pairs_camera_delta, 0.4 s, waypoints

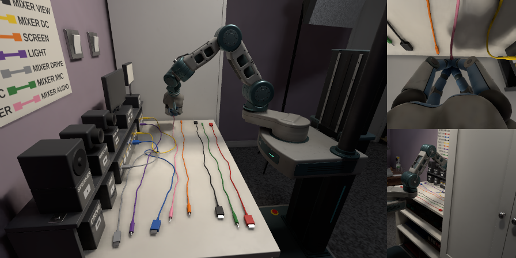R -111 -92 1092, -9 54 84, -78 -56 28, 0, tips 0 -10 158, 12 0 159, 0 8 157, -10 0 158. Base. Camera 430, 1 -92 -40

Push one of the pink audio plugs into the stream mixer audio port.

position x=-2 y=+23 z=-73 rotation rx=-0.3 ry=-14.6 rz=-7.2 thumb thumb_x=+0 thumb_y=+23 thumb_z=-15 index index_x=-34 index_y=+0 index_z=-24 middle middle_x=+0 middle_y=-29 middle_z=-22 ring ring_x=+31 ring_y=+0 ring_z=-23 | base forward=+0 left=+0 turn_left=+0.0
